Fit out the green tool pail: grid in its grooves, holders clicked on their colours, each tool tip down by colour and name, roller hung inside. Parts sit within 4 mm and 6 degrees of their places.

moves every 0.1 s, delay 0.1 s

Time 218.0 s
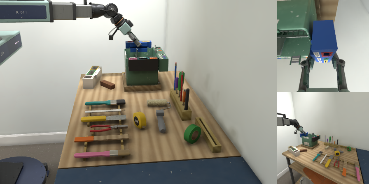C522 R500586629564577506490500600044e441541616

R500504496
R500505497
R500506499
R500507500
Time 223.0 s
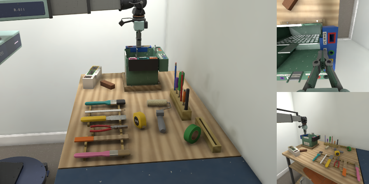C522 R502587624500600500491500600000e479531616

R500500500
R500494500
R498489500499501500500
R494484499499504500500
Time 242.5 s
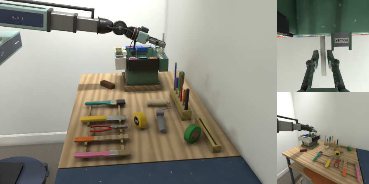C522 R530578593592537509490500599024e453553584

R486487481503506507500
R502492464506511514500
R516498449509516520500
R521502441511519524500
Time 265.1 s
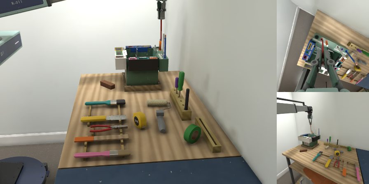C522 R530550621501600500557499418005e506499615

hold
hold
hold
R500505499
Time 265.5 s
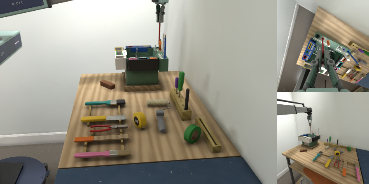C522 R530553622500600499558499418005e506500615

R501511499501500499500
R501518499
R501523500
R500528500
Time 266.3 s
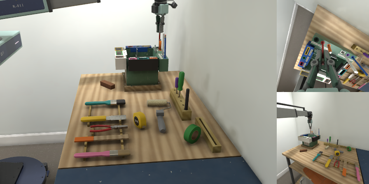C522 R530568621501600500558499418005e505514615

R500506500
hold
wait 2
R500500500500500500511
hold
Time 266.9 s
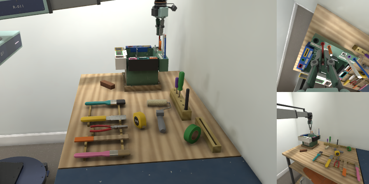C522 R530570621501600500558499418005e505515615

hold
hold
R500496500
R500488500
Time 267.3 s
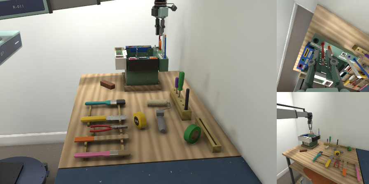C522 R530570621501600500558499418017e505515615

R500478500
R501468500500501500500
R507463498500506500500
R516463495500514500500
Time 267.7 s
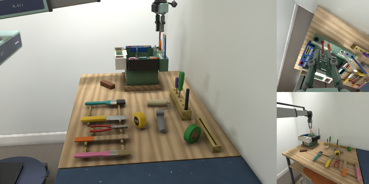C522 R530562621501600500557499418017e506507615

R527467490500523500500
R534472486500530500500
R534482476501534500500
R528497464501536500500
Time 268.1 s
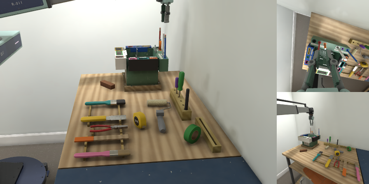C522 R538551618501600500536499407017e513499612

R518516451500535500500
R510531443500531500500
R503539440500528500516
R500542438500527499500
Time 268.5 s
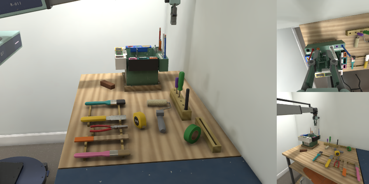C522 R546554603501600500494500400017e521501599

R499543438500527499500
R499542438500527499500
R499542438500527500500
R500542438500527500500
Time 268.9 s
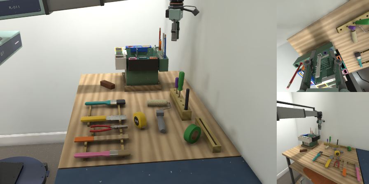C522 R546569581502600500462500408033e520515579

R500543439500527500500
R500542440500526500500
R499539444500524500500
R499534451500521500500
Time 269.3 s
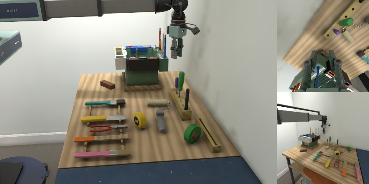C522 R546586556501600500430501428033e520531555

R500528464500516500500
R500523478499509500500
R500517490499504500500
hold
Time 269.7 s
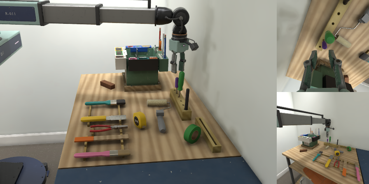C522 R545596544501600500419501441033e520538547

hold
hold
R500506500
R500512500
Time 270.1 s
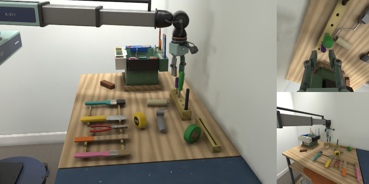C522 R545598544501600499418500442033e520540546

R500520500
R500524500500500499500
R501522500
R500518499
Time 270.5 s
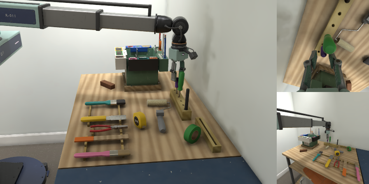C522 R545606544502600499418501442033e520547546

hold
R500505500500500500467
hold
hold
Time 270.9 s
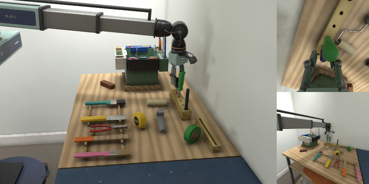C522 R545608543502600499418501442033e519550546

hold
hold
hold
R500498500
R500492500
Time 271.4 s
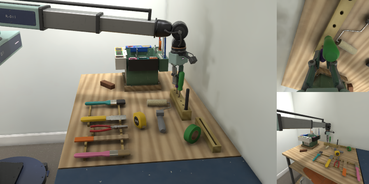C522 R545609543502600499418501442015e520550546

R500483500
R499472501
R496464502
R487458509501499502500
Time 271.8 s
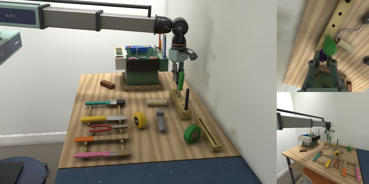C522 R546603544502600499418501442015e519545546

R476455516502497503500
R466452523503496504500
R459449527503495505500
R456447530503495506500
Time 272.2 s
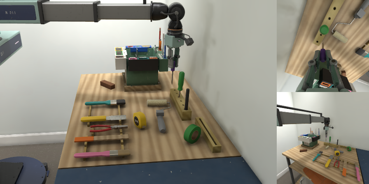C522 R538588548499600501420500440015e514531550

R455447531503495506500
R456447531503495506500
R459447532503496506500
R473454540502498503500
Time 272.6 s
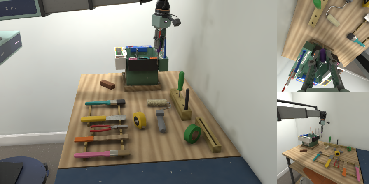C522 R523568559493600504424497435015e502514558

R493465548500501500500
R520485549498504496500
R541503544496507494500
R548515535496508493500
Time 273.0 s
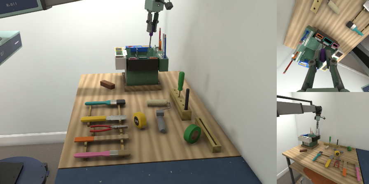C522 R518555575492600504424497435015e498503571

R542520528497507493500
R526520517498504495500
R512519508
R503513502
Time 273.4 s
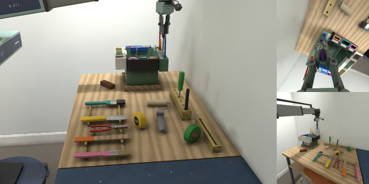C522 R533561585499600500419500442015e508508583

hold
hold
hold
R499505499
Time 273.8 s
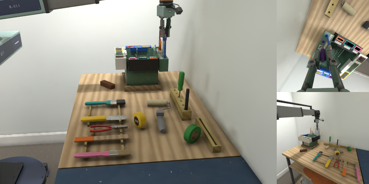C522 R534564586500600500419500442015e509511583

R499510499
R499516499
R500519499
R500524500
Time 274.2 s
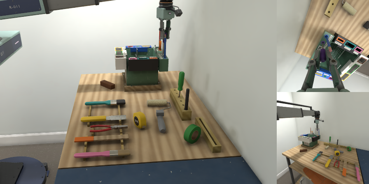C522 R533567586500600500419500442015e508513583

R500528500
R500528500
R500523500
R500513500
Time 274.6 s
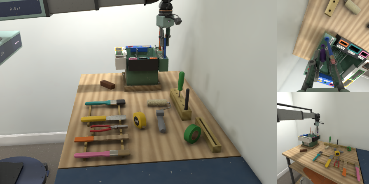C522 R533577586500600500419500442015e508522583

hold
hold
hold
R500500500500501500511
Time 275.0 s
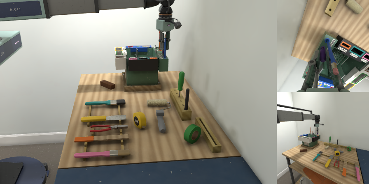C522 R533580586500600500419500442015e508525583

hold
hold
hold
hold
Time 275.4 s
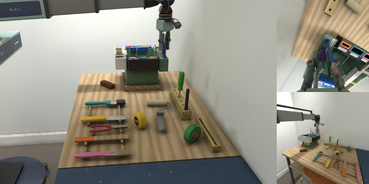C522 R533580586500600500418500443026e508525583

hold
R500496500
R500489500
R498478499500499500500
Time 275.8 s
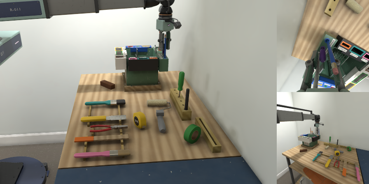C522 R533579586500600500418500443027e508523583

R496469497500499498500
R487464492500497494500
R474463485500494487500
R461464476500490481500
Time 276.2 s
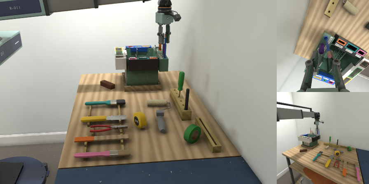C522 R531569584505600500420504441027e501513581

R454463468500488477500
R462472457500489480500
R480488446500493486500
R503507439500498495500
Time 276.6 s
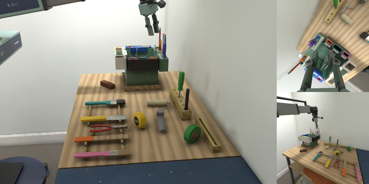C522 R517558574527596502430521432027e478507572

R521522438500501502500
R530530440500504507503
R534533442500505510500
R534534443500505510500
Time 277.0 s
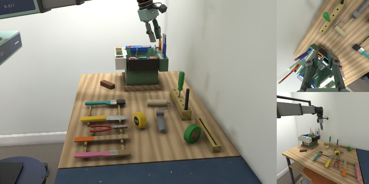C522 R523564550527596503430522432026e485514548

R534533443500505510500
R533533442500505510500
R533533442500505510500
R533533443500505510500
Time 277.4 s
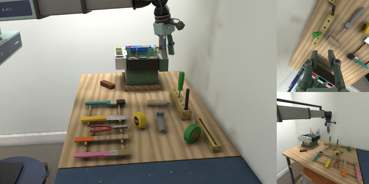C522 R535576529515599502424513436030e505523530

R533533444500505510500
R531530449500504509500
R527526455500504508500
R519522467500503506500
